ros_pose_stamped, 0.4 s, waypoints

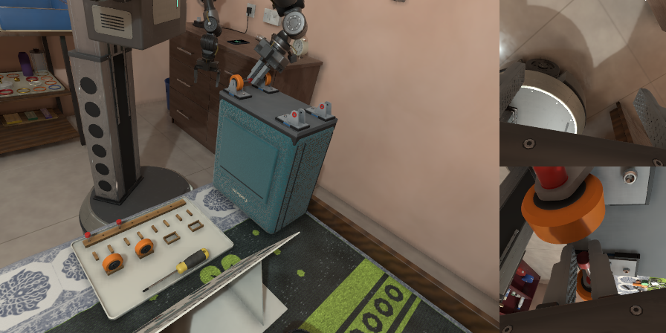R 451 -45 919, -48 -19 -86, 76 -58 -30, 13. L 130 525 673, 0 -1 -100, 100 4 0, 110. Base. Camera 566 -1012 1217, -6 83 -55, 97 17 15
right_pose: {position: {x: 0.4513, y: -0.0450, z: 0.9189}, orientation: {x: -0.846, y: -0.459, z: 0.267, w: 0.034}}
right_gripper: {position: 0.0135}
left_pose: {position: {x: 0.1304, y: 0.5253, z: 0.6731}, orientation: {x: 0.692, y: 0.722, z: -0.003, w: 0.001}}
left_gripper: {position: 0.1100}
base: {forward: 0.0000, left: 0.0000, turn_left: 0.000}

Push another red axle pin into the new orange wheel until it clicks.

right_pose: {position: {x: 0.4478, y: -0.0510, z: 0.9189}, orientation: {x: -0.850, y: -0.457, z: 0.259, w: 0.036}}
right_gripper: {position: 0.0000}
left_pose: {position: {x: 0.1303, y: 0.5252, z: 0.6732}, orientation: {x: 0.692, y: 0.722, z: -0.003, w: 0.001}}
base: {forward: 0.0001, left: 0.0000, turn_left: 0.000}
